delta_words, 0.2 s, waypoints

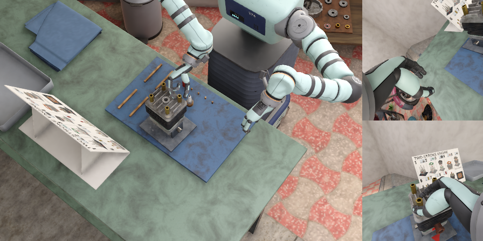R -32 1477 916, 9 64 -76, -99 0 -12, 14, tips 12 21 104, 13 58 106, 5 38 61. L 207 1434 777, 0 100 -1, 74 0 67, 34, tips 13 -16 104, 17 -63 105, 4 -63 105. Base. Camera 1719, -2 87 48, 100 2 0

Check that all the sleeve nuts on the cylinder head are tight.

R left 1 up 13 open 1t500500500i500499500m500500500 L right 0 close 1t500500500i500500500m500501500 B500500500
